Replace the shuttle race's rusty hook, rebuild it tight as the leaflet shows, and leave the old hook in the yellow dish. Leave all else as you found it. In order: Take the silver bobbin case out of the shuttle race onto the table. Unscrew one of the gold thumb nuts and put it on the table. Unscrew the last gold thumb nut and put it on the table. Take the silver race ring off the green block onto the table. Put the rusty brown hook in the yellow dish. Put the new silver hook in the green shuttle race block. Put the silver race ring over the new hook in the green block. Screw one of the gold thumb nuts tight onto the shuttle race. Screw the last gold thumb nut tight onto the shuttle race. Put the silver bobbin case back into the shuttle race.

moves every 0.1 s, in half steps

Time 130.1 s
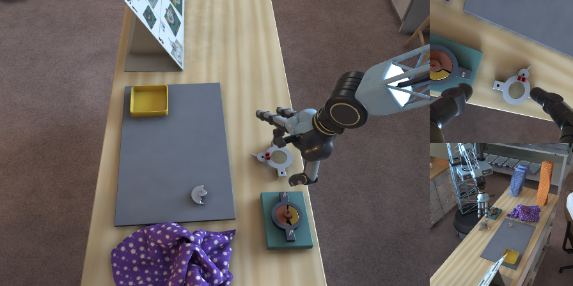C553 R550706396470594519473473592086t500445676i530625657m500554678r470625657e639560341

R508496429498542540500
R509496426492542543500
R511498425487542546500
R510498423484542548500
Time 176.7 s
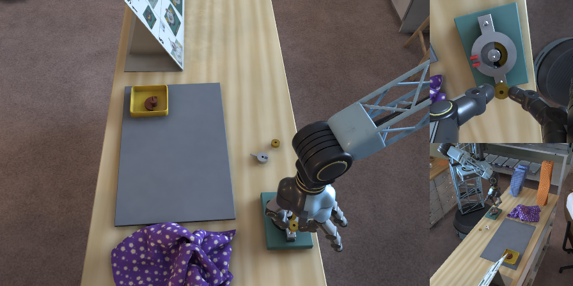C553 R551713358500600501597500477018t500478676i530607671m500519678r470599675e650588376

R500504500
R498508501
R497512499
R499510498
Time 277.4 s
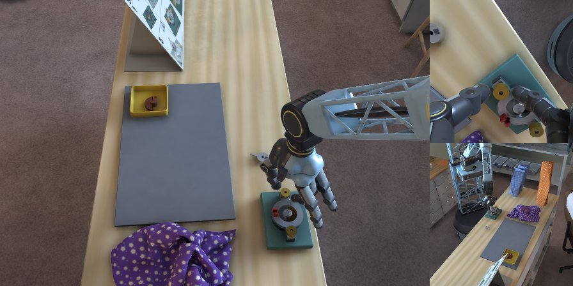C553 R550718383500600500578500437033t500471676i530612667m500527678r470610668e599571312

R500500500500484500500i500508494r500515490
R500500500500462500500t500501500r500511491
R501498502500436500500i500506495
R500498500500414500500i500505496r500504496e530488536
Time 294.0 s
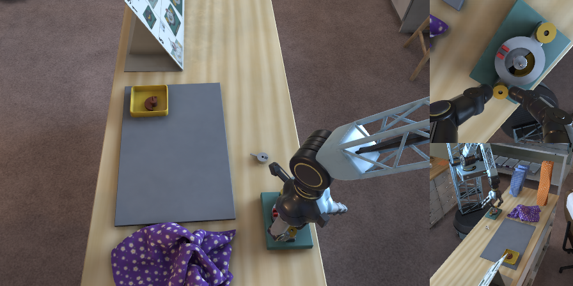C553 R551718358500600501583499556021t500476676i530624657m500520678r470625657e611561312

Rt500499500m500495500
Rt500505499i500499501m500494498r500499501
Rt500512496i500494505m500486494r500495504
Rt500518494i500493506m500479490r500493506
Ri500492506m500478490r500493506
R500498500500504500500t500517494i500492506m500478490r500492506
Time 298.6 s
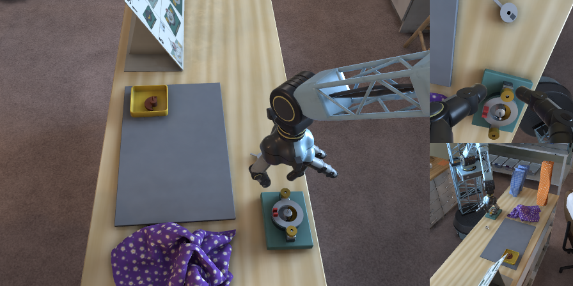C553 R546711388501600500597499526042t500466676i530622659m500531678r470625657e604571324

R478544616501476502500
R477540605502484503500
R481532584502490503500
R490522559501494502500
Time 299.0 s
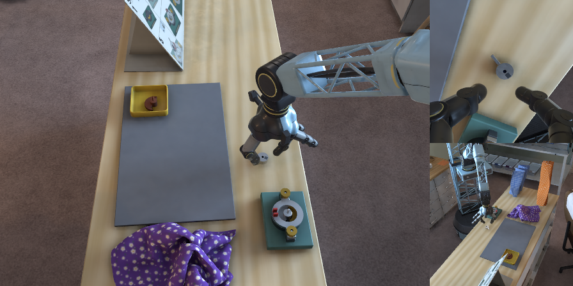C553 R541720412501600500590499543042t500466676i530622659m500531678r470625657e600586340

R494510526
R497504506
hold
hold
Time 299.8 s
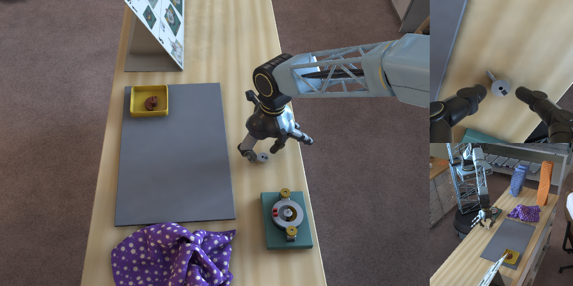C553 R540726418501600500590499544042t500466676i530622659m500531678r470625657e599590344

R501518502
R500514500
R500508500
hold
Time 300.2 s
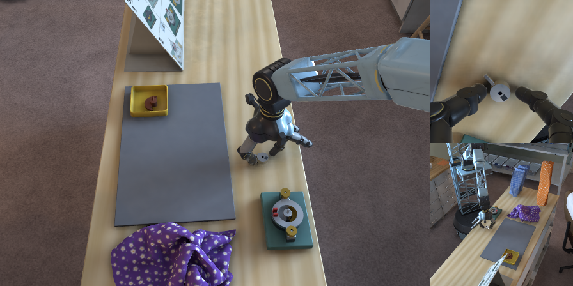C553 R540729418501600501590499544042t500466676i530622659m500531678r470625657e598592344

hold
R500500500
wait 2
R500498500t500503500i500502498m500496500
Rt500505500m500494500
hold
Rt500505500i500503497m500494500
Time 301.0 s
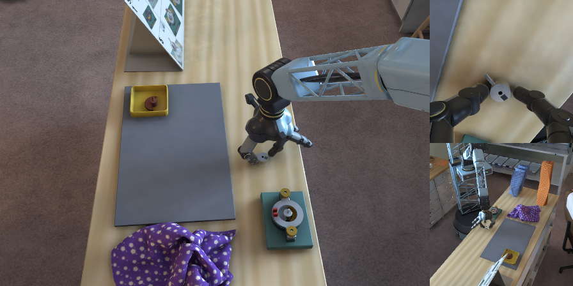C553 R540729418501600500590499544033t500470676i530621660m500527678r470625657e598592344

Rt500505500m500494500
Rt500505500m500494500
Rt500505500m500494500
Rt500503499i500503497m500494498r500499501
Rt500506498i500499500m500489496r500495505
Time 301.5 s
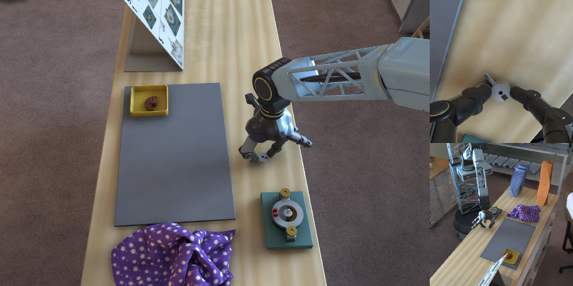C553 R540729418501600500590499544026t500473676i530620661m500522679r470624657e598592344

Rt500509496i500496504m500484493r500493506
Ri500493505m500485494r500492507
Rt500511496i500494504m500484494r500490507
Rt500511497i500493505m500485495r500493505
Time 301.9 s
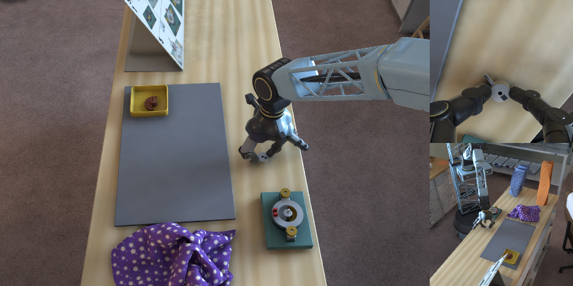C553 R540729418501600500590499544024t500474676i530612667m500521678r470613667e598592344

Ri500492505r500494504
R502488499i500492505r500492505
R502468496500498500500
R504448479500494500500i500494503r500494504
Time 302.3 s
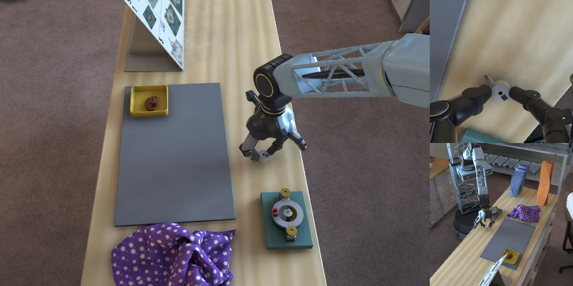C553 R540726418501600501589499545024t500474676i530605672m500521678r470606671e599590343

R511442450500486500500i500495503r500495503
R517444421500478500500
R523452402500474500500i500496502r500499500
R526460391499472498500
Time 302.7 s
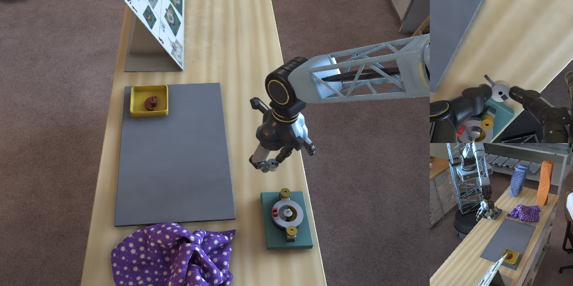C553 R544714402500600501582499557024t500474676i530600675m500521678r470601674e606575333

R527464386499470498500i500499500r500499500
R527468388499470498500i500498500r500497501
R527474393499470498500e542448453
R520494413497476499500i500497501r500496502
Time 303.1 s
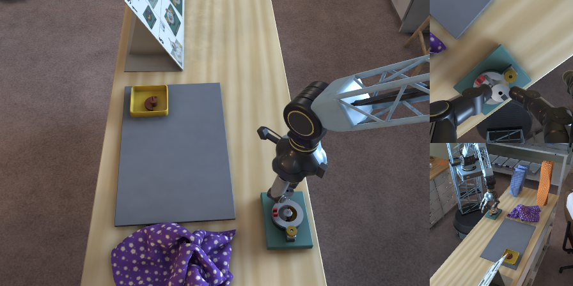C553 R550707376500600502565499576024t500474676i530596675m500521678r470599675e615562320

R512522447497486499500r500496502
R503532477499492498500
R501518493499498498500
hold
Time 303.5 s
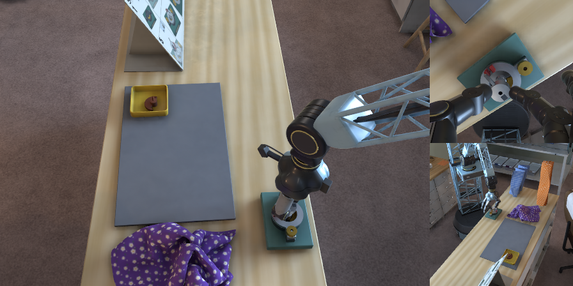C553 R551712371500600501561499579024t500474676i530595676m500521678r470595676e615561319

hold
hold
hold
R500504500
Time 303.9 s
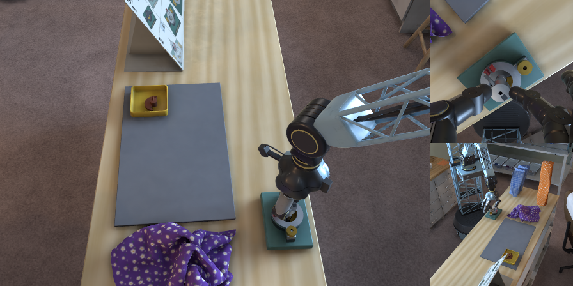C553 R551712371500600501561499579024t500474676i530595676m500521678r470595676e615561319

R499508503
R498508501
R500508500
R502508499
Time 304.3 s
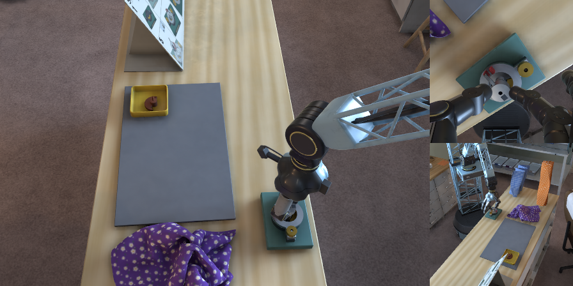C553 R550714371500600501561499579024t500474676i530595676m500521678r470595676e614562319

R500510500
R500510500
R500510500
R500510500
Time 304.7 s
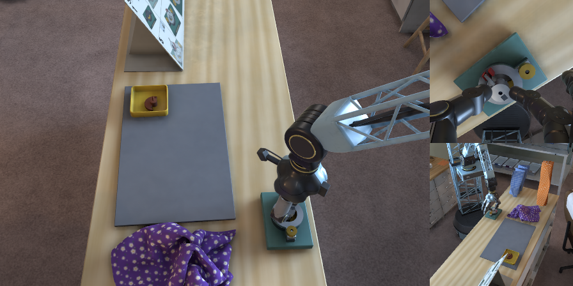C553 R550716371500600501561499579024t500474676i530595676m500521678r470595676e613563320

R500508500
R500508500
R500506500
R500504500
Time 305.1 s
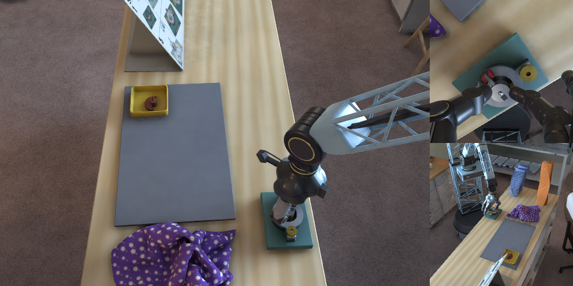C553 R550718371500600501561499579024t500474676i530595676m500521678r470595676e612564321

R502502499
R502502499
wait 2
Rt500505499m500492498
Rt500499500m500499500
Rm500501500
Rt500499500
Rt500499500m500501500
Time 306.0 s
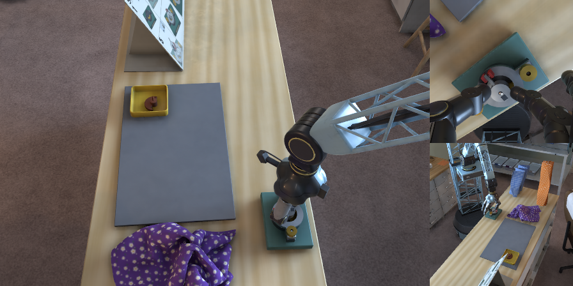C553 R551718371500600501561499579027t500472676i530595676m500523679r470595676e612564321

Rt500499500
Rt500495500i500502499m500505500r500502499
Rt500490499i500515492m500511499r500515492
Rt500489500i500517491m500513500r500520488
Rt500488500i500517490m500512500r500520487
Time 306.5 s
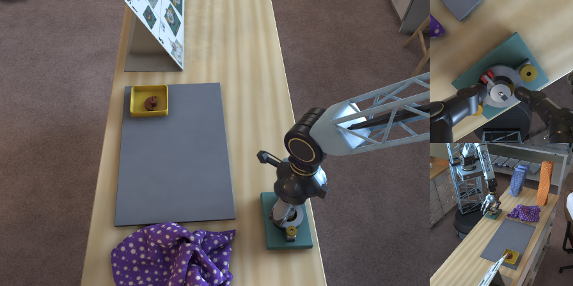C553 R551718371500600501561499579044t500465676i530606671m500532678r470607671e612564321

Ri500515489m500509500r500515489
Rt500495500i500513490r500511491
Ri500510492r500507494
Rr500504496
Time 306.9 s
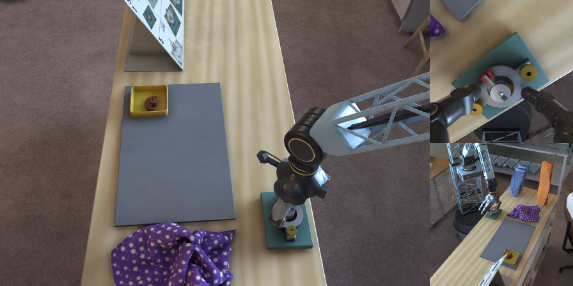C553 R551718371500600501561499579059t500458676i530622659m500540678r470622659e612564321

Ri500503498
Rr500502499
R500488500
R500466500
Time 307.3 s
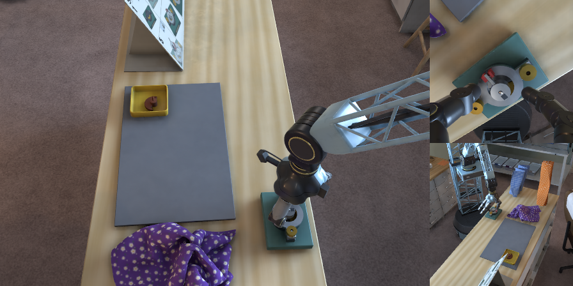C553 R551716371500600501561499579060t500457676i530625657m500541678r470626656e612564320

R505444497505500509500
R514434492515500522500
R522434485522502531500
R524442482525502536500
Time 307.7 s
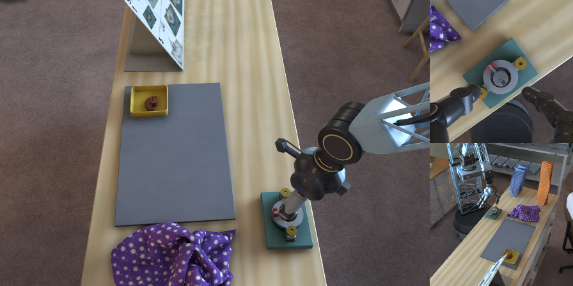C553 R553703369483598513562501579060t500457676i530625657m500541678r470625657e625553312

R525452483526500538500
R523456484526500538500
R520460486524500535500
R516470488517500527500
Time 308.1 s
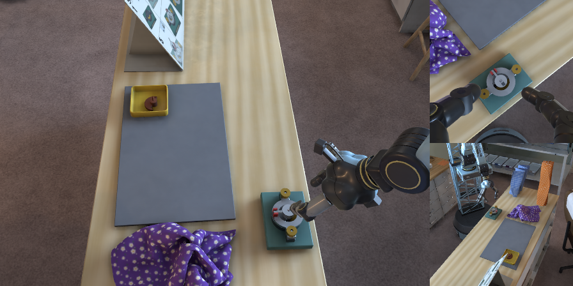C553 R557694366460587528561502579060t500457676i530625657m500541678r470625657e642543303

R512484493512500516500
R505494497505500509500
hold
R499500503500500500500
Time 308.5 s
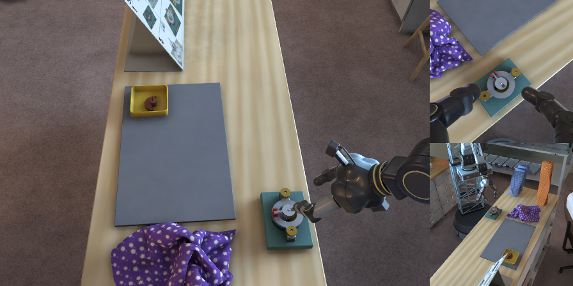C553 R558692365453582533561503579060t500457676i530625657m500541678r470625657e647542303

hold
hold
R500500500
hold
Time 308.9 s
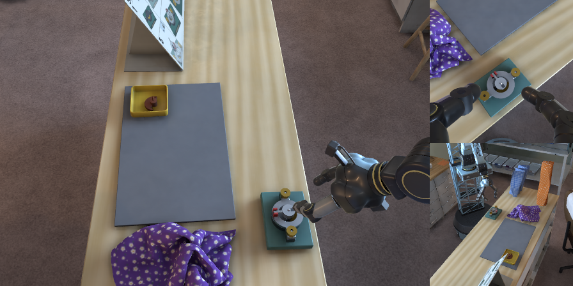C553 R558692365454582533561503579060t500457676i530625657m500541678r470625657e647542303

hold
hold
hold
hold
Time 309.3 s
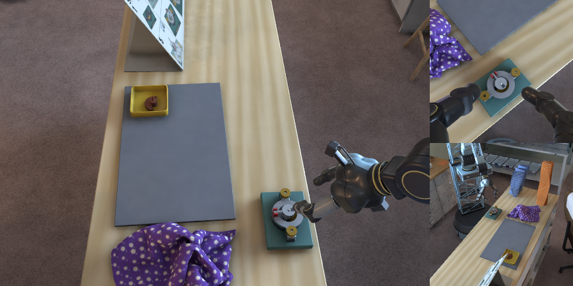C553 R558692365454582533561503579060t500457676i530625657m500541678r470625657e647542303

done
